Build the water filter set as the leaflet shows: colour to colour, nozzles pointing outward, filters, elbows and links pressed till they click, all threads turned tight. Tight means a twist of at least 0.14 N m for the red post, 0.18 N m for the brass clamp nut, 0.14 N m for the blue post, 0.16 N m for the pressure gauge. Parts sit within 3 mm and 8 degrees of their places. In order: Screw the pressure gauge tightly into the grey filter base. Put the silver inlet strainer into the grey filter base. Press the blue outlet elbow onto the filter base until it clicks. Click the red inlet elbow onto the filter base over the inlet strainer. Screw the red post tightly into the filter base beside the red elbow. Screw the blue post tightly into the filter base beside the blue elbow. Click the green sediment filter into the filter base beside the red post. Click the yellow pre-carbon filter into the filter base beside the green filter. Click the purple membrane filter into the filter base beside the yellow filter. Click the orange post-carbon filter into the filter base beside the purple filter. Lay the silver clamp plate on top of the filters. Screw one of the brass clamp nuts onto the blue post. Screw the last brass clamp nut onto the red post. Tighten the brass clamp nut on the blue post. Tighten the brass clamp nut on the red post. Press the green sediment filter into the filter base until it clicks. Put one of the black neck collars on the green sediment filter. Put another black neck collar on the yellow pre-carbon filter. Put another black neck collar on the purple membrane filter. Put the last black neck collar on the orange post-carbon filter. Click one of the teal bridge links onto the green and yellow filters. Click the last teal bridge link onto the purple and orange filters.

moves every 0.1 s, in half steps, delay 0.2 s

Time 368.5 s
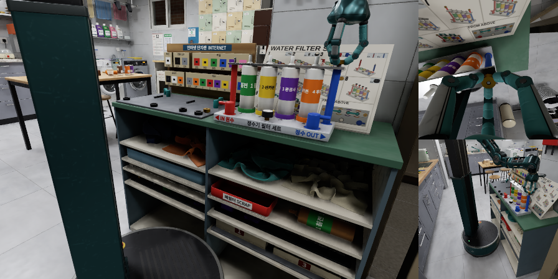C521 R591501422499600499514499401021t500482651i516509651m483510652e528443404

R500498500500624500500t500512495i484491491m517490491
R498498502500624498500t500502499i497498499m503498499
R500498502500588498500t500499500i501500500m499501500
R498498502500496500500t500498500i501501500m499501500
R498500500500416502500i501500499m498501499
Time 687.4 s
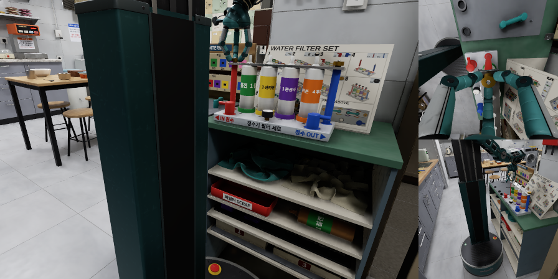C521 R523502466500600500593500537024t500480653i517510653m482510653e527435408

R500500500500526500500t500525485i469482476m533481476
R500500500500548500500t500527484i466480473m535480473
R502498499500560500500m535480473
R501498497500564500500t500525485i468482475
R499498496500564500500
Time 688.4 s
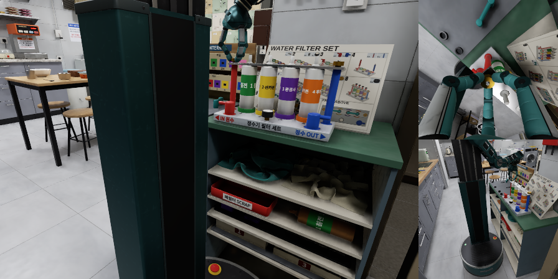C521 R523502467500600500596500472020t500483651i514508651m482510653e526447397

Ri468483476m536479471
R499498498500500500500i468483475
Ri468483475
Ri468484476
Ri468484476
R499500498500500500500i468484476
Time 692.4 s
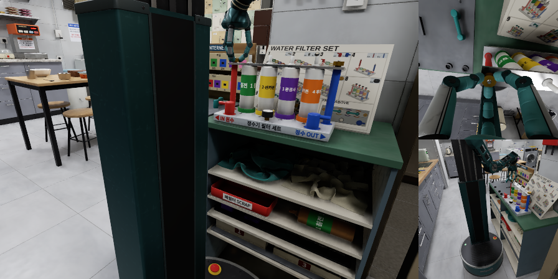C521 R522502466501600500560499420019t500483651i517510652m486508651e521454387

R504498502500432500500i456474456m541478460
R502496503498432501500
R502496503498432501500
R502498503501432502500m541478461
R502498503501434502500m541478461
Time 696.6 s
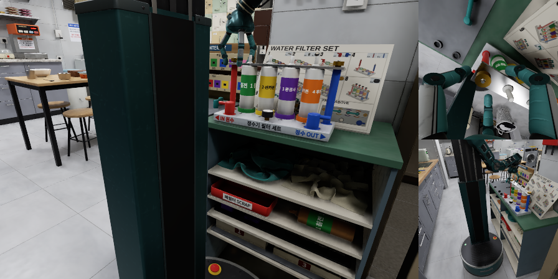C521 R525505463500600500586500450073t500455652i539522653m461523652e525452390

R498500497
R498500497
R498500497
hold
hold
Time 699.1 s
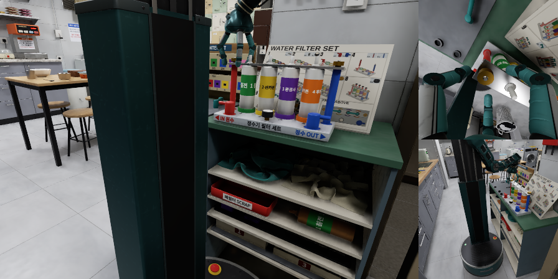C521 R524505462500600500587500450074t500455652i540523652m461523652e524453389

hold
Ri496498500
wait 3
R502498503
R505494507i496498499
R505484507i496498499
R501476504500492500500t500503500m502499500
R497482509500454500500t500505500i501500500m504498500
R494494516500412500500t500505500
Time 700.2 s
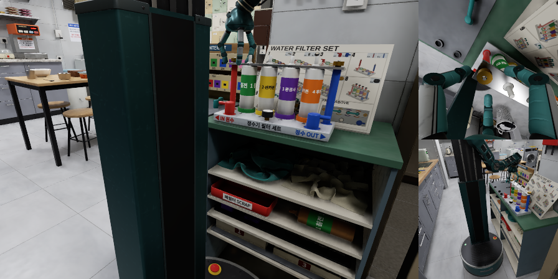C521 R524503463500600500587500450072t500455652i536521652m461523652e525452390

R493500517500390500500t500505500m504498500
R494500516500386500500t500505500m504497500
R495498511500388500500t500505500m504497500
R496498505500394500500t500505500m504497500
R500498507501428502500t500505500
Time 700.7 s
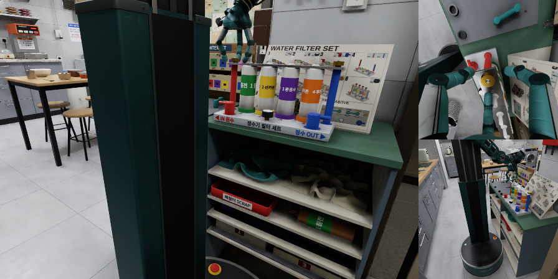C521 R523502466500600500595500530063t500463652i537522652m466520653e527439405

R504500509501468502500t500505500m505497500
R508504509500492500500t500505500m504498500
Rt500505500
Rt500505500m504497500
Rt500505500m504498500
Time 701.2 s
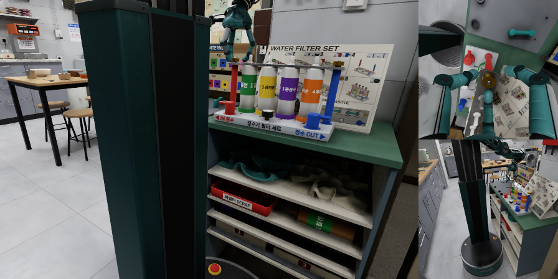C521 R523502467500600500575500567053t500471652i537522652m472516652e526426415

Rt500505500m504498500
Rt500505500m504498500
Rt500505500m504498500
Rt500505500m504498500
Rt500505500m504498500
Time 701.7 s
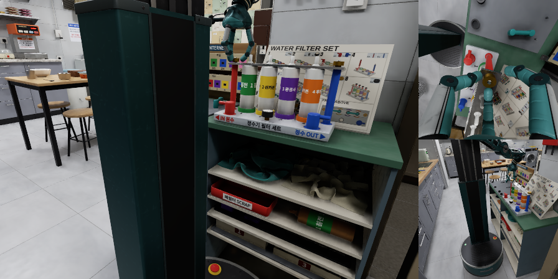C521 R523501466500600500575500567044t500479652i537522652m478513652e526426416

Rt500499500m504498500
Rm504498500
R500500500t500505498i496498500m504498498
R500500500500520500500t500514494i484491496m515492492
R498500501500544500500t500522490i474485491m524486485
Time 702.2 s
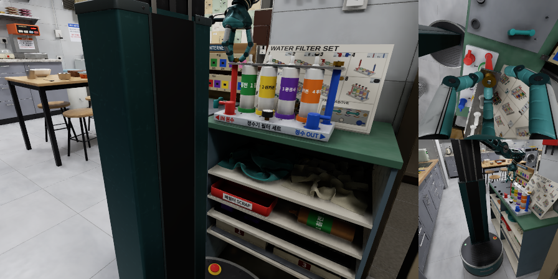C521 R523502466500600500575500567040t500480653i537522652m482511653e526426415

R499498503501558502500t500516492i482490494m520489488
R500496507503562501500t500516491i489493495m520489487
R501498509503562501500t500518490i488493495m522487485
R503498508502562499500t500521487i484491492m525486482
R503496508502562499500t500523486i481489490m527484480
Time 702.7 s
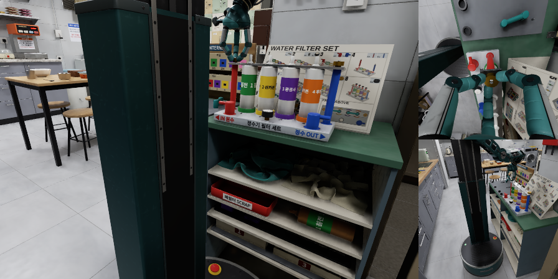C521 R522502465500600499595500530020t500487651i522513648m486508650e527435408

R505496507502564499500t500524484i479488488m528484478
R505496507503564501500
R506496505503562501500
R508496504502562499500
R508496504502564499500
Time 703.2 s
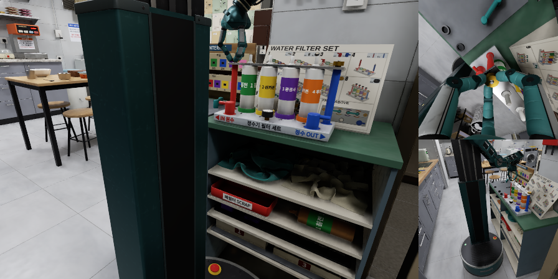C521 R522502466499600499597500476018t500488650i522512648m487508650e526445398

R509496503502564499500
R508496502502564499500
R510496500501564497500
R509496499502562499500t500523485i478488487m527484479
R511496498502544499500
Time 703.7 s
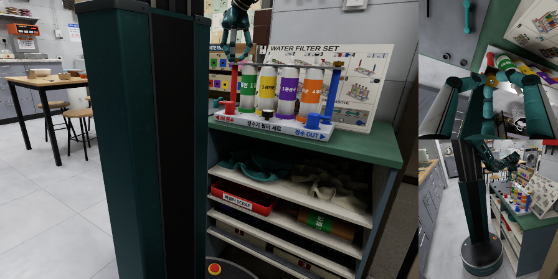C521 R521502466499600499570500428018t500488650i522513648m487507650e523452390

hold
Rm526485480
hold
R503498498500500500500
hold
hold
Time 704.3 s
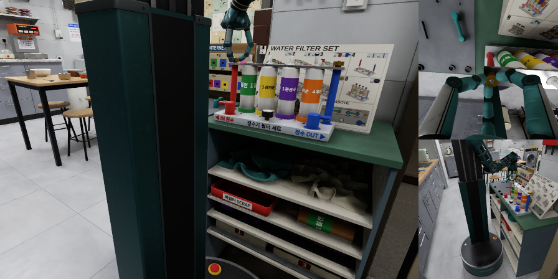C521 R521502467499600500551500414018t500488650i522513648m487507650e521454387

hold
R501500497500500500500i477487486m526485481
hold
R502498499
hold
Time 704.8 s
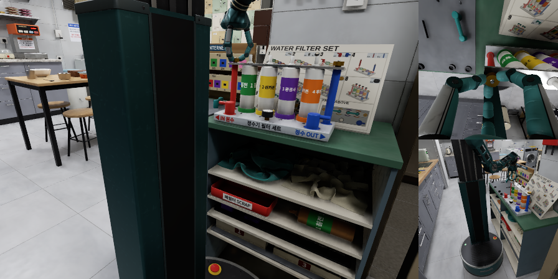C521 R521502467498600500552501414018t500488650i522513648m488507649e521454387

hold
R499500498500500500500t500522486i476487485m525486482
hold
hold
hold
R506496498501504497500t500515492i483491492m517491490
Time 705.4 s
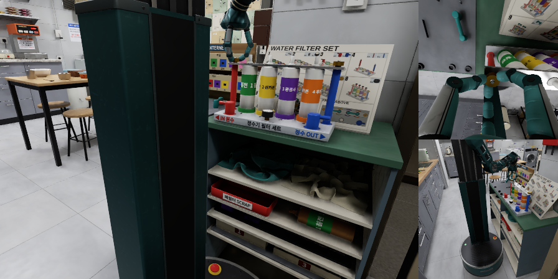C521 R521502467498600500552501415018t500488650i523513648m488507650e521454387

R511496495t500504498i496498498m504498498
R511496495501504497500t500499500i501500500m499500500
Ri501501500
Rt500500499i502501500m499501499
R509498499t500500498i502501500m499501499
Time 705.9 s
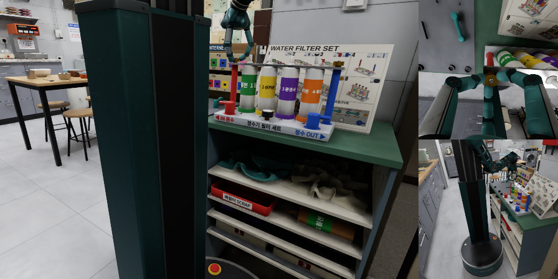C521 R521502467500600500550500414022t500485651i523513648m486508650e521454387

Rm498501500
Rt500503498i499500500
R503500501t500504498i498499500
Rt500505498i497498500
Ri496498500
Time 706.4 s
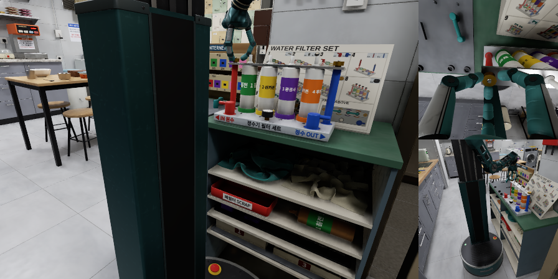C521 R522502466500600500550500413027t500481651i525514648m484509650e521454387

Rt500505498i496498500
Rt500503498i498499500m498501500
Rt500495499i502501502m494503501
Rt500492500i505503504m493504502
Rt500491501
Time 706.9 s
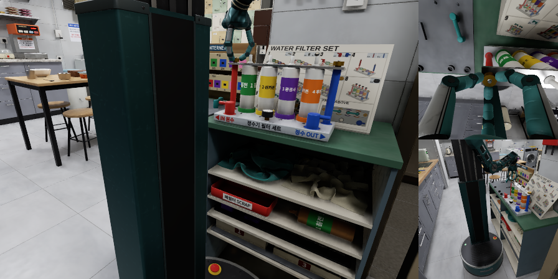C521 R522502466500600500550500413025t500482651i521512648m483510650e521454387

R500498500500494500500t500494502i502501502m496502501
R500500500500458500500m498501501
R498500501500420500500
R498500501500402500500
R501498502500398500500
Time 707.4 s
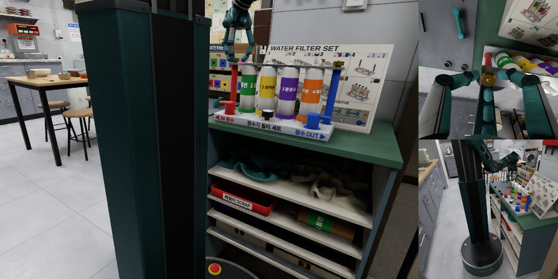C521 R523502466500600500566500425040t500472652i525514652m476514652e522454388

R501498502500398500500
R500498500501404502500t500502500i498499500m503498500
R498500501499438503500t500504500i496498500m505497500
R500500500500476500500t500504500
Rt500504500i496498500m505497500
